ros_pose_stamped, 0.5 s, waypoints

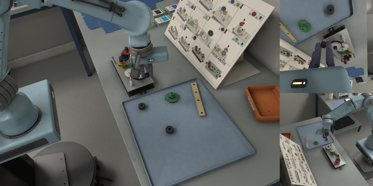R 548 -169 117, 1 0 -100, -94 34 -1, 14. Base. Camera 396 -674 589, 16 67 -73, 92 -36 -12
pose: {position: {x: 0.5480, y: -0.1689, z: 0.1170}, orientation: {x: -0.575, y: 0.818, z: -0.002, w: 0.004}}
gripper: {position: 0.0137}
base: {forward: 0.0000, left: 0.0000, turn_left: 0.000}

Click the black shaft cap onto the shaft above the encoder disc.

pose: {position: {x: 0.5436, y: -0.0976, z: 0.1030}, orientation: {x: -0.575, y: 0.818, z: -0.001, w: 0.004}}
gripper: {position: 0.0077}
base: {forward: -0.0001, left: 0.0000, turn_left: 0.000}
